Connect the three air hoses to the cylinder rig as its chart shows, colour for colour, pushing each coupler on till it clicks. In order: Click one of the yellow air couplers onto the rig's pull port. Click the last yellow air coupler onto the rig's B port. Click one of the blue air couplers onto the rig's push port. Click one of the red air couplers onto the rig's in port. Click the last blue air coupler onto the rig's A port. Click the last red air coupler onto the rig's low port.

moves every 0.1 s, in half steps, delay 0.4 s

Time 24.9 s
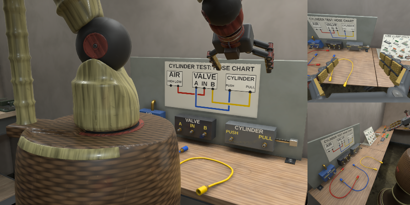C513 R563521453544554572587494451132e466403413

R499498497
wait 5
B500501500
B502509500
B505523500
B509539500
B511550500
R486494508 B512556499
B513557499
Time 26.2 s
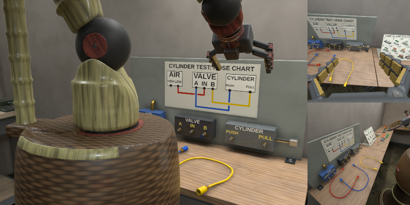C513 R561521454544554572587495451132e462403415

B512553500
B509543500
B506530500
B503514500
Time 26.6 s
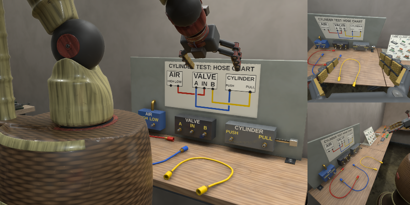C513 R538520467545554571587493451132e442403427

hold
hold
hold
hold
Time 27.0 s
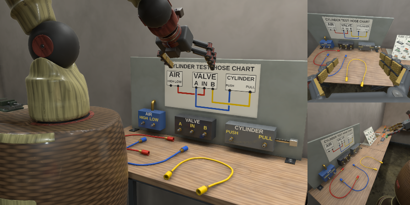C513 R527520474545554571587494450132e432403433

hold
hold
hold
hold
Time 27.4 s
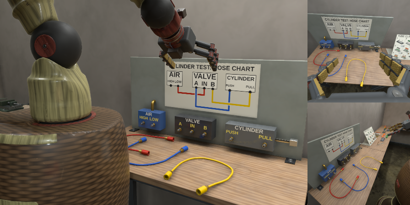C513 R529521473544554572587494451132e431403433

hold
hold
R499504497e500506500
R496512499e500516500
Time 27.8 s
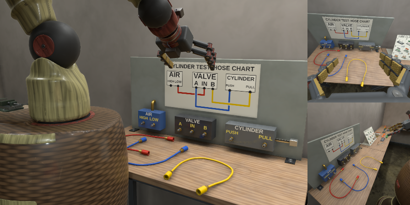C513 R528520473545554571587494451132e431403434

R496522499e498524499
R499528497e497532501
R499536497e500540500
R499542497e503544499
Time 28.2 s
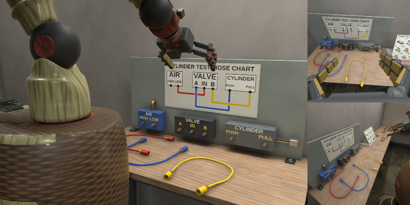C513 R528522473544554572587494451132e431405433

R499550497e507546498
R499550497e507548498
R499546497e503548499
R499544497e500546500
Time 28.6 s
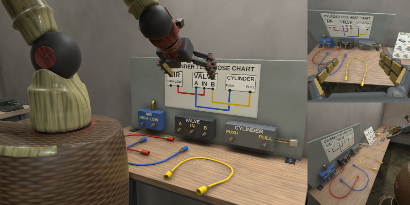C513 R528530473544554572587494451132e431412433

R498544499e500546500
R498542499e498546499
R499540497e497546501
R499542497e500546500
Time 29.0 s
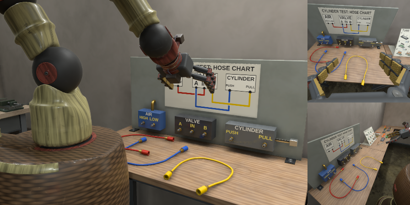C513 R528541473544554572587494451132e433422433

R499540497e498544499
R499542497e500544500
R499540497e498544499
R499542497e500544500
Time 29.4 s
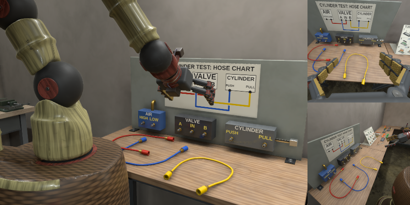C513 R528550473544554572587494451132e432432433

R498540499e498544499
R498542499e500544500
R499540497e498544499
R499540497e500544500
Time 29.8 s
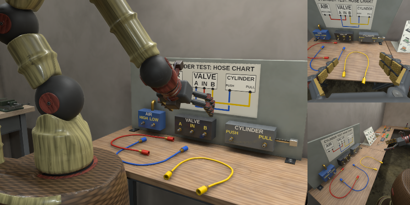C513 R528560473544554572587494451132e432441433

R499538497e498542499
R499540497e500542500
R499540497e500542500
R498540499e500542500
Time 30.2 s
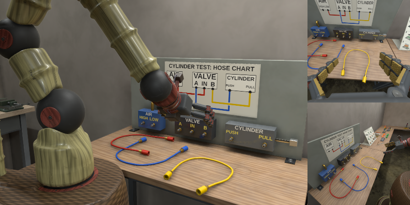C513 R528569473544554572587494451132e432450433

R498538499e500540500
R499538497e500540500
R499538497e500540500
R499536497e497540501
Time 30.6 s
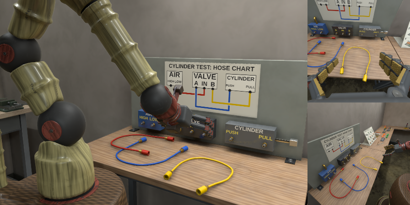C513 R528578473544554572587494451132e432459433

R498536499e497540501
R498536499e500540500
R499536497e500538500
R499532497e497536501
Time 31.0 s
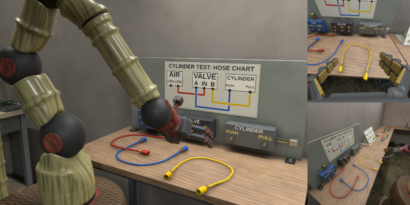C513 R528586473544554572587494451132e432468433

R499526497e493534502
R498518499e489530502
R499510497e493518502
hold
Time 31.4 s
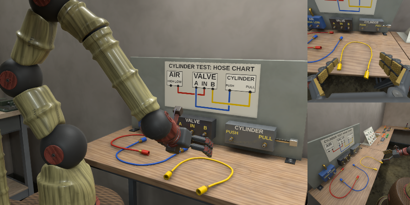C513 R528594473544554572587494451132e432476433

hold
hold
hold
hold
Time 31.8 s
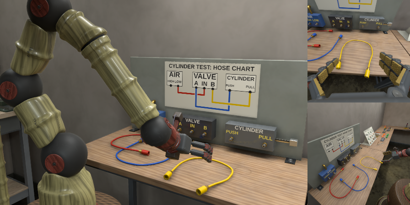C513 R528597473545554572587494451132e431480434

R493502508494500504460
R487508516486500509460
R483510521476500517460
R481510521470500521500
R479508520466498521500
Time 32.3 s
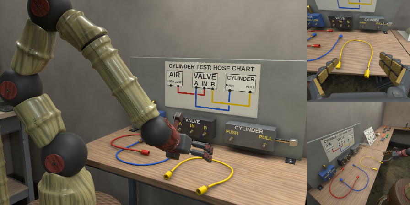C513 R528597473544554571587494451132e430479434

R479508522466498521460
R478510524468498522460
R477510525467500524460
R475510525467500524460
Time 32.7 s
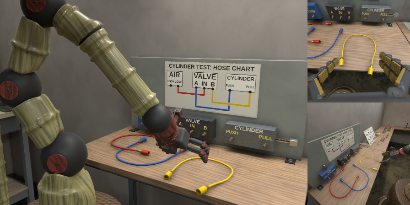C513 R524600478535574558588496452122e426475433

R475510525467500524460
R476512523467500524460
R479512522468500522465
R480514522468500522500
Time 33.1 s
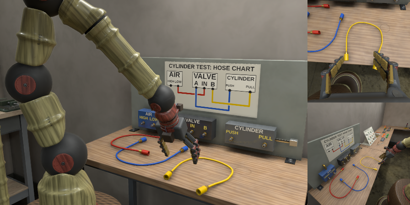C513 R520602483523589540588498453091e432469433

R482516523466500521500
R485518522465500523500
R487518523467500524500
R491520522470500521500
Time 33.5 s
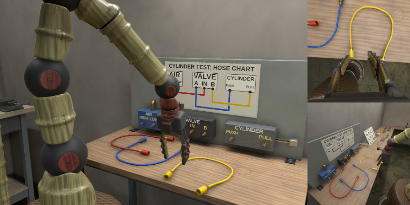C513 R515605488508598518589501454054e442468439

R496524522476500518500
R498526521485500511500
R503526520493500506500
R501516513
